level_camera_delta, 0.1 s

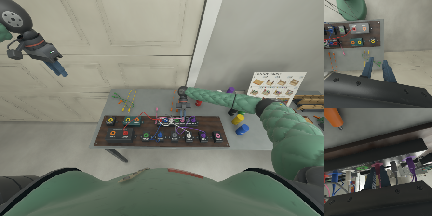R 164 754 439, -1 64 -76, 100 0 -1, 13. L -465 321 427, 0 100 0, -96 0 28, 27. Base. Head 0 54. Camera 818, 0 81 58, 100 0 0

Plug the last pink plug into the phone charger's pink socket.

R500507499501499500487 L500500499 B500500500 E500500
